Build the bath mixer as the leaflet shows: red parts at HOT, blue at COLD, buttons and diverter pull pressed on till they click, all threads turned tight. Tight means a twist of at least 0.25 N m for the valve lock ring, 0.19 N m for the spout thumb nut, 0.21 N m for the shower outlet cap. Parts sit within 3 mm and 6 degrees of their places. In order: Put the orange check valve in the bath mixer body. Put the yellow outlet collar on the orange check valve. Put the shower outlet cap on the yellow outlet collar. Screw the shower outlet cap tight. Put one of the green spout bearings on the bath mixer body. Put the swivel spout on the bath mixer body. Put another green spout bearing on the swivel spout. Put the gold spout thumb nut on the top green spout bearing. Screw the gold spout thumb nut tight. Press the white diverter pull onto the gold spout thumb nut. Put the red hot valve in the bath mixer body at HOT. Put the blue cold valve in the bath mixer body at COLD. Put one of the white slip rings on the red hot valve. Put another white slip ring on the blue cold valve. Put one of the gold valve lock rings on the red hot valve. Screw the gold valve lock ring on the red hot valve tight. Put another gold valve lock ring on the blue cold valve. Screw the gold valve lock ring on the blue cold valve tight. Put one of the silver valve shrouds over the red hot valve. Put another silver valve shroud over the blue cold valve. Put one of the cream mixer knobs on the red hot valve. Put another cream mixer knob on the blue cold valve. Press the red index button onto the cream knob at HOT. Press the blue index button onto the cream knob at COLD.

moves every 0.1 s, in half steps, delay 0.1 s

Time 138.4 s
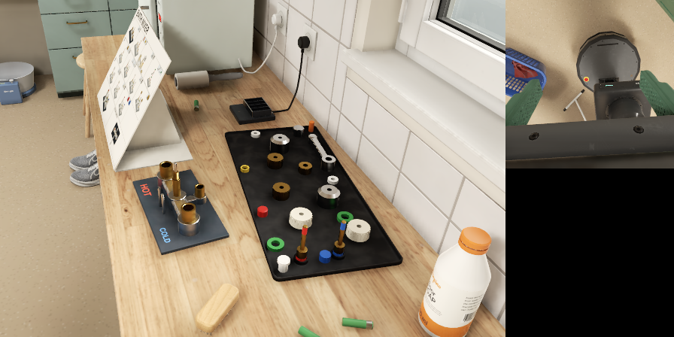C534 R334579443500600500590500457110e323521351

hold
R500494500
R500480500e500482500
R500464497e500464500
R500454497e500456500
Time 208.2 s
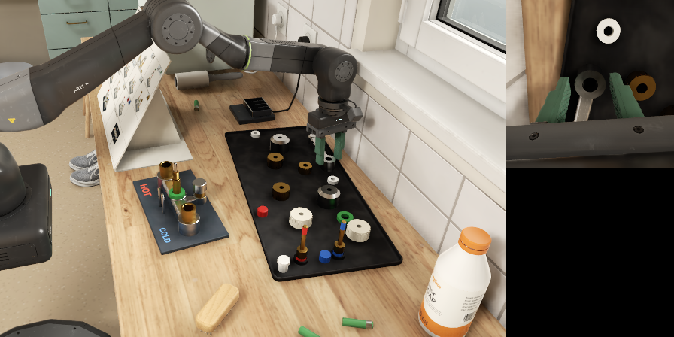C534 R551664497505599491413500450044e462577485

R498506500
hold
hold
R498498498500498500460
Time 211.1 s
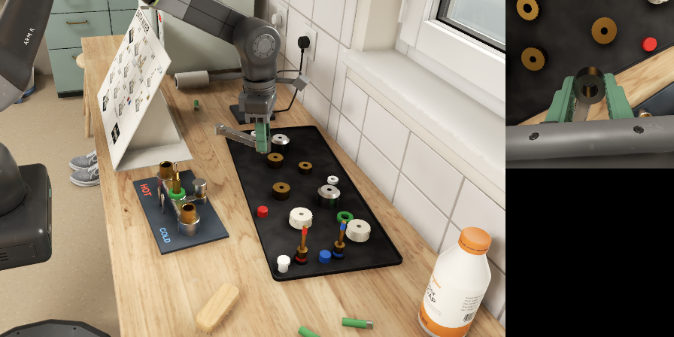C534 R505639473511599499490500400031e423524465

R405470452500446502500
R405472452500446502500
R405472452500446502500
R406474454500446502500
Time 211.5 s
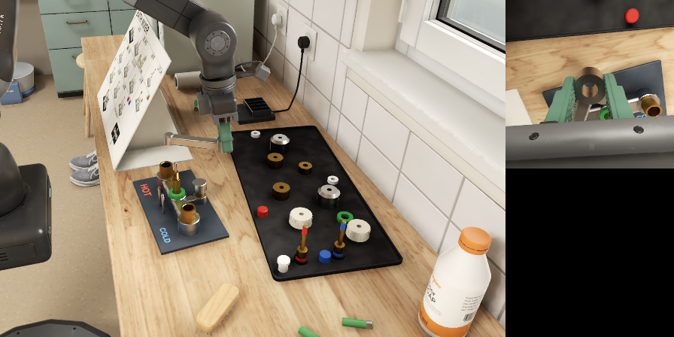C534 R485633463510599503532500405031e405514457

R414478457500450502500
R427484464500458502500
R449498475500470502500
R470512485500482502500
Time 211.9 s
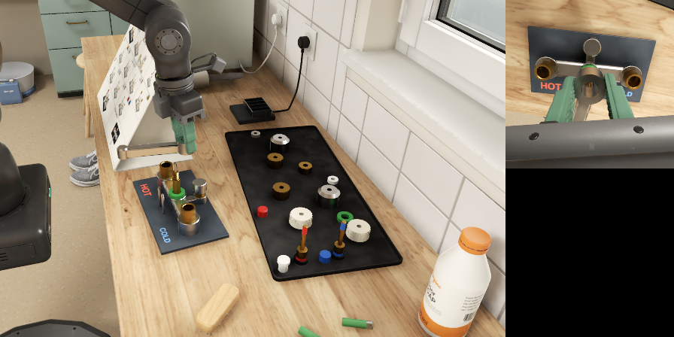C534 R469629455509599506560500420031e394510452

R487510494
hold
hold
hold
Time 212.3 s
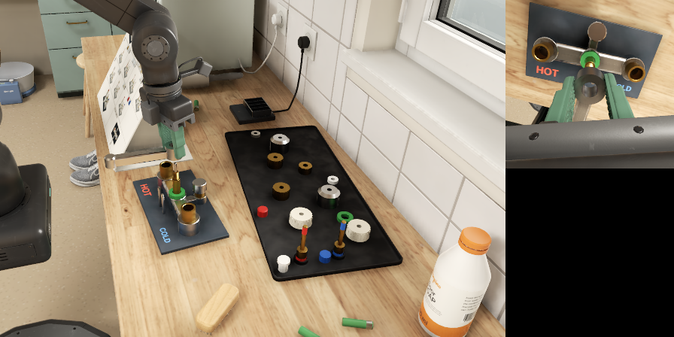C534 R465631453508599507566500425031e392510452

hold
R500500500
hold
hold
R498498502
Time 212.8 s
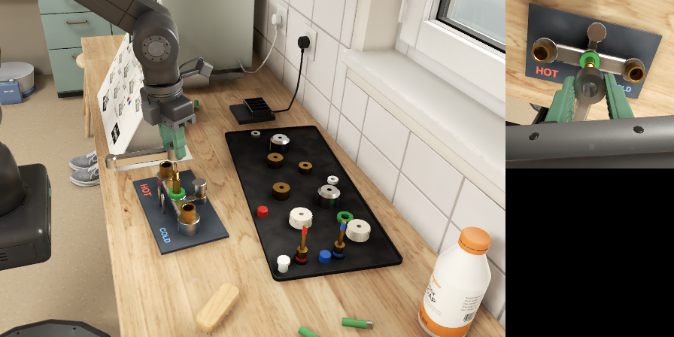C534 R465631453508599507566500425031e393510452

hold
hold
R498506500500498502500
R498512500
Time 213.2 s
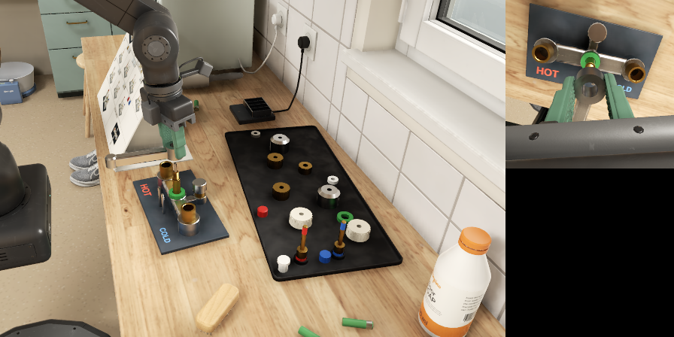C534 R465631453508599507567500425031e393510452

R498514500
R498514500
R498516500
R498518500
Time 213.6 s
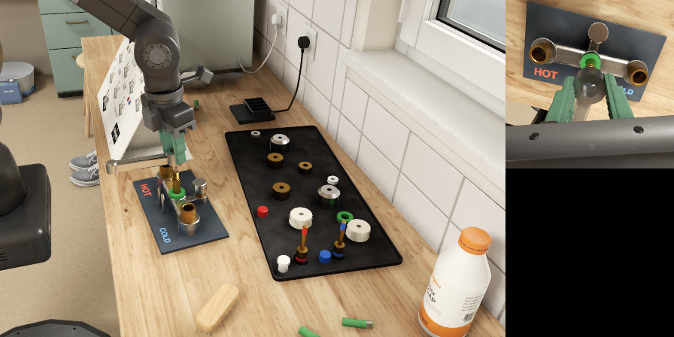C534 R465636453507600507567500426031e396511452

R498528500
R498540500
R498544500
R498544500
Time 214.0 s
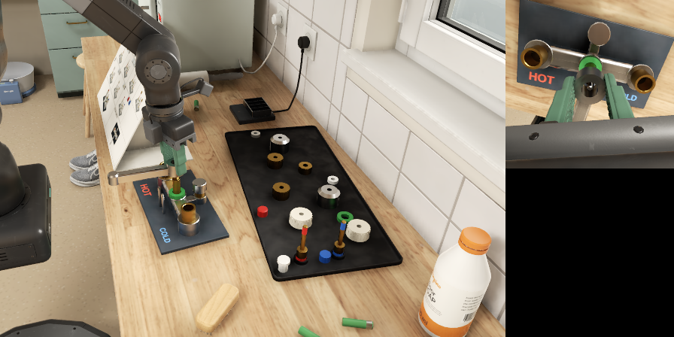C534 R465643453507600507567500426031e401512453

R498544500
R498542500
R498528500
R498518500
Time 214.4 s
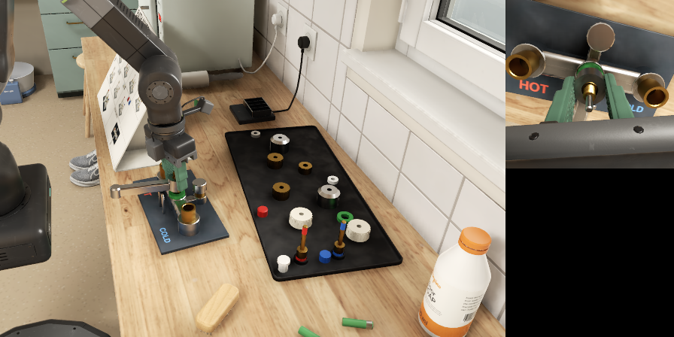C534 R465651453507600507567501426031e410516455

hold
R498518500
R498518500498500500500
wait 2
R498506500
